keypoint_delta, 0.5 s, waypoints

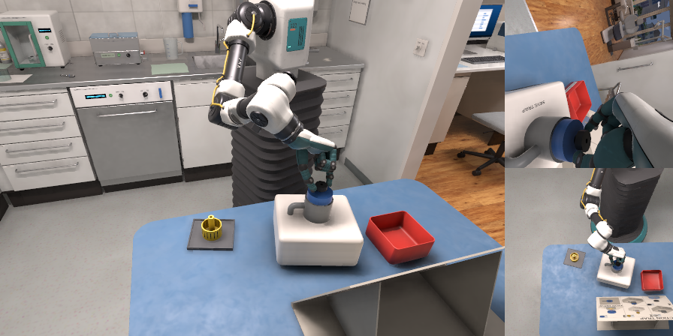R 171 427 589, 25 84 -48, 89 0 46, 18, tips 16 24 125, 16 69 125, 7 45 63, -10 43 56, -22 42 51. Base. Camera 623, 1 55 84, 100 -2 0

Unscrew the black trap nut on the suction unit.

R555487472397526594399526510t499498500i500504500m499499511r500498506l501498507 B500500500
